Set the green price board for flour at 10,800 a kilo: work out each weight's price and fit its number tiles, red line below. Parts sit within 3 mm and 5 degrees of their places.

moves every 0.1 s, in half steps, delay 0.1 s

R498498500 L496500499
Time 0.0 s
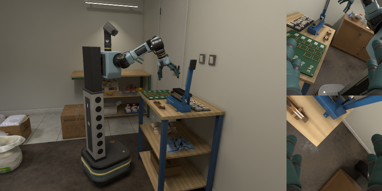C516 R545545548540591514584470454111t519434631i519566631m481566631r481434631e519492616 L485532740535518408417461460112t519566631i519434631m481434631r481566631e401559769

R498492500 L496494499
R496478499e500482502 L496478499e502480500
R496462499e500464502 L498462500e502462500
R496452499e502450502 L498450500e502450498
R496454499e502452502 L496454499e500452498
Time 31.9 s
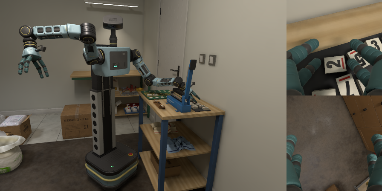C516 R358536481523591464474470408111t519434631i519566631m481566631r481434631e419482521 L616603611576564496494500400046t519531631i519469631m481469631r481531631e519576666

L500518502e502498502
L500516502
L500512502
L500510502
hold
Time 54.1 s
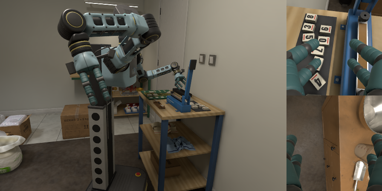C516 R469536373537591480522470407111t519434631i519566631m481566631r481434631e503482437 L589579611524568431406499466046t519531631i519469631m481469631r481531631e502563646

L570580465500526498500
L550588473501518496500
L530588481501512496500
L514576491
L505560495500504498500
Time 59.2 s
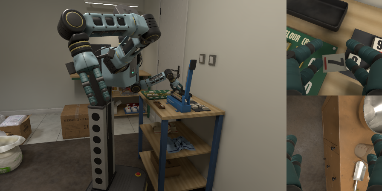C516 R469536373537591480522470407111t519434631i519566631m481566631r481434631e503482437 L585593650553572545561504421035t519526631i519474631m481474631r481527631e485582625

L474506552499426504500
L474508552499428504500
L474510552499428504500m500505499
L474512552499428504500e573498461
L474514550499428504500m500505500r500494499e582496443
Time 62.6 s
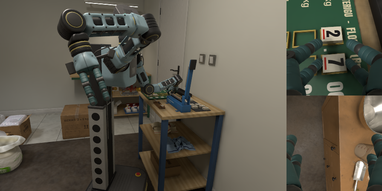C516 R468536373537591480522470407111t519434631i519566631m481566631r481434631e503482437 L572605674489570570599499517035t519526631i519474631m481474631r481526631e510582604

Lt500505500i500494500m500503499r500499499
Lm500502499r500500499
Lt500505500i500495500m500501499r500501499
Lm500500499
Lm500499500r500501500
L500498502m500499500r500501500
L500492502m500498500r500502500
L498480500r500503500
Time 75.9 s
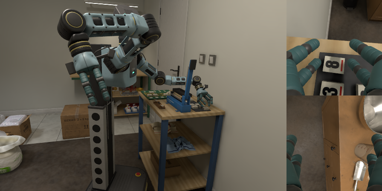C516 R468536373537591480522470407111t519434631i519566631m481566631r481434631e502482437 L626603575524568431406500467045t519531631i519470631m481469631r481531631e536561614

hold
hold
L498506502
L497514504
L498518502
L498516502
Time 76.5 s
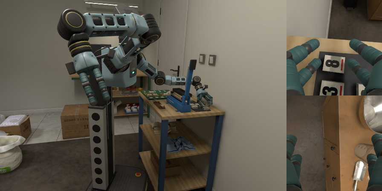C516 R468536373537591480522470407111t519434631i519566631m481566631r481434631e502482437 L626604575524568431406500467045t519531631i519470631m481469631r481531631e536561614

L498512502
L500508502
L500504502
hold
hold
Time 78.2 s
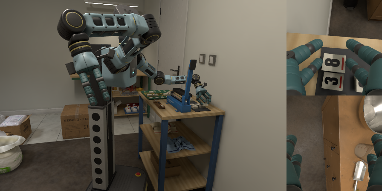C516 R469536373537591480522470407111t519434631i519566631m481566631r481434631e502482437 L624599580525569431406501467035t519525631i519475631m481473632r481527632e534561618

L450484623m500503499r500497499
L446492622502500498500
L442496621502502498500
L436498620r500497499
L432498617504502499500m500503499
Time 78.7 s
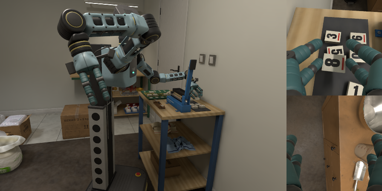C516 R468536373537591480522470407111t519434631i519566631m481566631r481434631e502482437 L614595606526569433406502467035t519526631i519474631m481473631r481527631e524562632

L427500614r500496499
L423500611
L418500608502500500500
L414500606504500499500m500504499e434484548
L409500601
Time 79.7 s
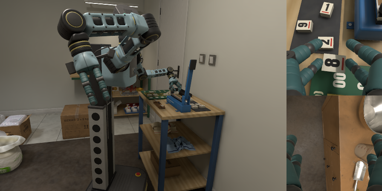C516 R468536373537591480522470407111t519434631i519566631m481566631r481434631e503482437 L579595652526572436406506467035t519526631i519474631m481473631r481527631e496558651

L387504578m500505499
L384506573502502500500
L387512566502502500500e433484511
L395518557504500501500e437482510
L414522546m500505499
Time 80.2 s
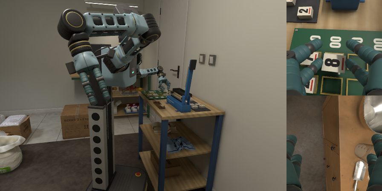C516 R469536373537591480522470407111t519434631i519566631m481566631r481434631e503482437 L555596668527573437406508468035t519526631i519474631m481473631r481527631e482558653

L435528532502500500500
L460526519r500495500
L480518508m500506499
Lr500494500
Lr500494499
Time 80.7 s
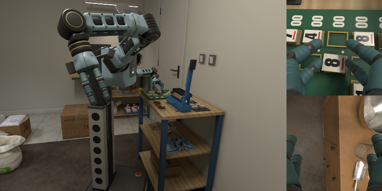C516 R468536373537591480522470407111t519434631i519566631m481566631r481434631e503482437 L543601675528573438406508468035t519526631i519474631m481473631r481527631e475556654

hold
Lm500506498
hold
Lr500494498
hold
hold
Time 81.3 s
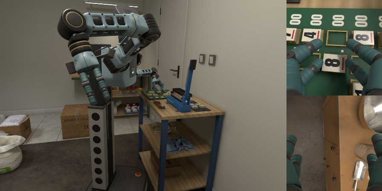C516 R468536373537591480522470407111t519434631i519566631m481566631r481434631e503482437 L542601675527574438406508468035t519526631i519474631m481474631r481527632e475556654

L500506498502498502500
L500510498503498505500m500506499r500493498
L500514498
L498512498
L497508495502500500500
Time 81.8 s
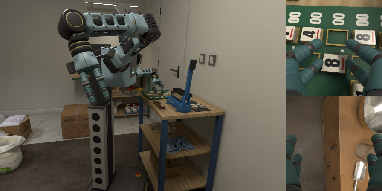C516 R468536373537591480522470407111t519434631i519566631m481566631r481434631e503482437 L542603675527575439406507467035t519526631i519474631m481474631r481526631e475556654

L495504495500500500500
L496502497495500503500
L500504502489500506500
L501506504484500507500m500507499
L503506507484500507500
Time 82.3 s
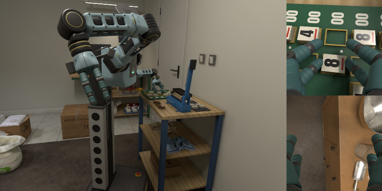C516 R468536373537591480522470407111t519434631i519566631m481566631r481434631e503482437 L542604674525574438406504467035t519526631i519474631m481473631r481526631e476556654

Lr500494499
L500500502495500503500m500507499
hold
Lm500507499r500493499
hold
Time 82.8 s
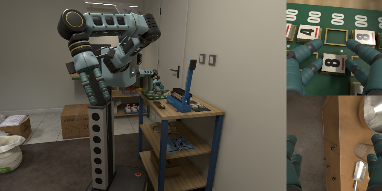C516 R468536373537591480522470407111t519434631i519566631m481566631r481434631e503482437 L543605675523570432406498467035t519526631i519474631m481474631r481526631e481555655

Lt500506500i500495500m500502500r500498500
Lm500500499r500499499
Lr500500499
Lm500499499r500500499
Lm500499500r500501500
L498496500m500498500r500501500
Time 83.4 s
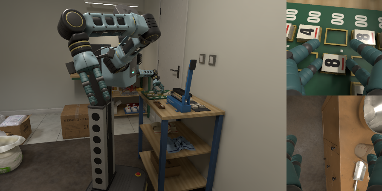C516 R468536373537591480522470407111t519434631i519566631m481566631r481434631e503482437 L543605675522570432406498467045t519531631i519470631m481473631r481528631e481555655

L498492500m500498500r500502500
L500478500m500497500r500503500e491488506
L505464497e488478512
L527454485e498478512
L553454469498502498500e515486509
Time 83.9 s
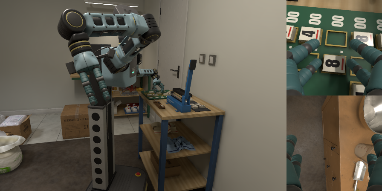C516 R469536373537591480522470407111t519434631i519566631m481566631r481434631e503482437 L543603675522570433406498467046t519531631i519469631m481470631r481530631e480553656

L579462450498504498500
L596472437498506498500
L604480428498506498500
L603486422498506498500
L600490417498506498500
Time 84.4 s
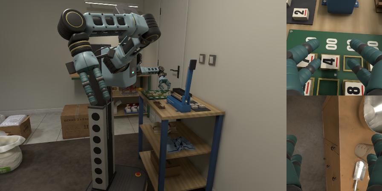C516 R469536373537591480522470407111t519434631i519566631m481566631r481434631e503482437 L559595665520570431405498470046t519531631i519469631m481469631r481531631e487552657

L594494412498506498500
L591496408498506498500
L588498403498506498500
L583500398498506498500
L577504395498506498500
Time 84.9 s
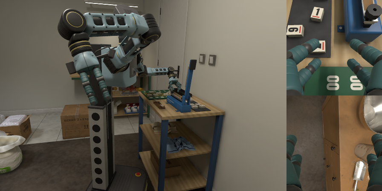C516 R469536373537591480522470407111t519434631i519566631m481566631r481434631e503482437 L580594646517569430403498475046t519531631i519469631m481469631r481531631e500553654

L572508392499506496500
L566514391499506496500
L559522397499506496500
L547530407
L531538433
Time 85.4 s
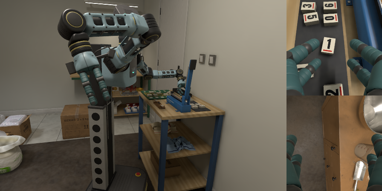C516 R469536373537591480522470407111t519434631i519566631m481566631r481434631e503482437 L594596625515569429402499479046t519531631i519469631m481469631r481531631e513558646

L518538459500502500500
L508526481
L502514492
hold
hold
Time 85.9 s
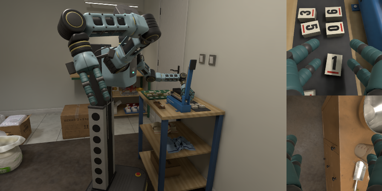C516 R469536373537591480522470407111t519434631i519566631m481566631r481434631e502482437 L600603613513568428402500482046t519531631i519469631m481469631r481531631e517560640

hold
L498502502t500495500i500504500m500504501r500496501
L500504502
L500508502t500498500i500501500m500501500r500499500
L498510502500498498500t500494499i500510498m500510498r500490498
L498514502t500499500i500502500m500502500r500498500
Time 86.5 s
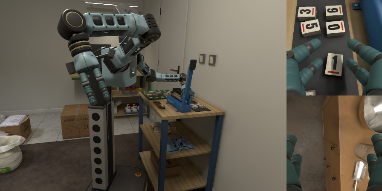C516 R468536373537591480522470407111t519434631i519566631m481566631r481434631e502482437 L600604613513568428402500481040t519528631i519472631m481472631r481528631e518561640

L498514500t500494499i500510498m500510498r500490498
L498512500t500501501i500498501m500498501r500502501
L498508500
Lm500495501r500505501
Li500497500r500503500
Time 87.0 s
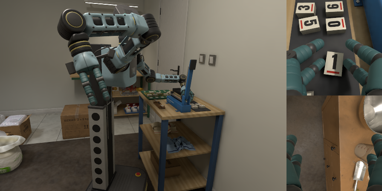C516 R468536373537591480522470407111t519434631i519566631m481566631r481434631e503482437 L600607613514568428402500481033t519525631i519476631m481476631r481524631e517561639

Lm500499500
hold
hold
Lt500495500i500505500m500505500r500495500
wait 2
Lt500496499i500503499m500504499r500497499
L498490500t500500499i500501500m500502500r500498500
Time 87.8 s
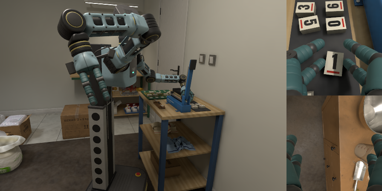C516 R469536373537591480522470407111t519434631i519566631m481566631r481434631e503482437 L600607613514568428402500481027t519521632i519478631m481478631r481523631e517562639

L498474502
L495458515500492500500t500501500r500498500
L490450541500478500500r500497500e462486537
L482454570500460498500e433486552
L472464594502446498500m500502499r500497500
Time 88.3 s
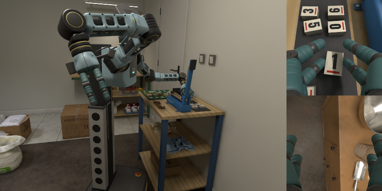C516 R469536373537591480522470407111t519434631i519566631m481566631r481434631e502482437 L600601616518569429403500476026t519521631i519479631m481478631r481522631e514560642

L461476607503434496500m500503499
L452486609505428497500
L445492603504426499500r500497499
L439496596504426499500
L428498588506424501500r500496499
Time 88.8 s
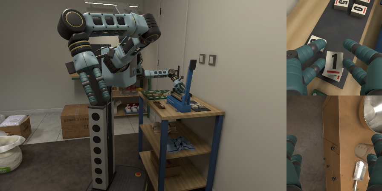C516 R468536373537591480522470407111t519434631i519566631m481566631r481434631e503482437 L594596636546569445421503438026t519521631i519479631m481478631r481522632e491558652

L419500582506424501500m500504499
L411500572506422501500
L402502563506424501500
L394504553506424501500r500496499
L387506545506424503500
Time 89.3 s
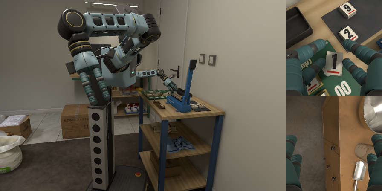C516 R468536373537591480522470407111t519434631i519566631m481566631r481434631e503482437 L576596656568571484472506404026t519521631i519479631m481478631r481522631e464561647

L387510535504426503500
L393516524504434503500m500505499
L410522513502446502500
L433528507502462502500
L458526504500476502500r500495498
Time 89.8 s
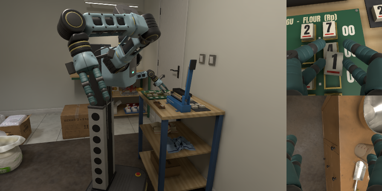C516 R468536373537591480522470407111t519434631i519566631m481566631r481434631e503482437 L555597663567572519519509402026t519521631i519479631m481478631r481522631e445566628

hold
L494508501500496502500
L498504500
Lm500505499
hold
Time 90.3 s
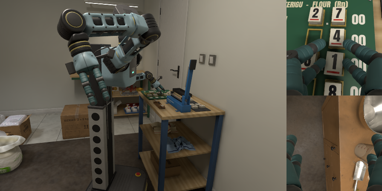C516 R468536373537591480522470407111t519434631i519566631m481566631r481434631e503482437 L548601664563573529532509406026t519521631i519479631m481478631r481521631e442568622

Lr500495499
Lm500506499
L500502502
hold
Lr500494499
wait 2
L502506500500496500500
L502512500502492500500
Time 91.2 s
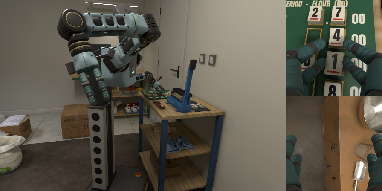C516 R468536373537591480522470407111t519434631i519566631m481566631r481434631e503482437 L548601664562573529532510406026t519521631i519479631m481479631r481522631e442568622

L502516502
L500514502r500493498
L502508500
L503504496
L502504498495500495500m500506498
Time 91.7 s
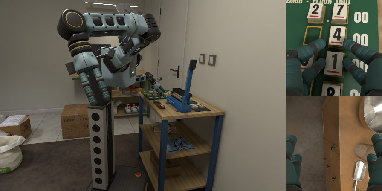C516 R468536373537591480522470407111t519434631i519566631m481566631r481434631e503482437 L548604664561573532535510407026t519521631i519479631m481479631r481521631e443570620

L498506502492500488500
L495508505491500486500
L493508505491500486500m500507498
L495504505492500488500
Lm500507498
